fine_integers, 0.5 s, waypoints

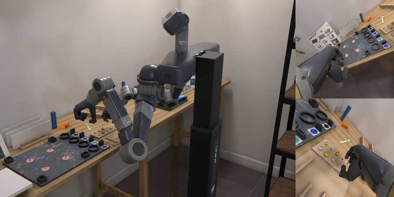R 496 -43 54, 0 -1 -100, 100 5 0, 13, tips 18 27 106, 18 67 108, 6 43 74, -9 40 66, -21 39 59. L 322 381 273, 0 0 -100, -100 0 0, 15, tips 17 -26 107, 17 -68 108, 6 -44 74, -10 -40 66, -21 -39 60. Base. Camera -589 1463 934, 45 -82 -36, -88 -48 0
49624,-4271,5430,21658,22692,-161,1303,1750,2702,10614,1784,6680,10768,646,4330,7437,-947,4034,6620,-2083,3896,5949,32226,38144,27305,22223,-22160,36,1505,1750,-2588,10660,1710,-6830,10755,626,-4357,7385,-952,-4001,6576,-2088,-3876,5972,0,0,0

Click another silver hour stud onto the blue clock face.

49429,-4362,1080,21582,22856,96,1312,1750,2653,10586,1807,6707,10846,648,4330,7447,-952,4051,6616,-2057,3893,5956,32185,38082,27347,22233,-22168,32,1514,1739,-2560,10664,1706,-6829,10754,626,-4377,7333,-956,-3992,6574,-2059,-3880,5973,0,-2,2
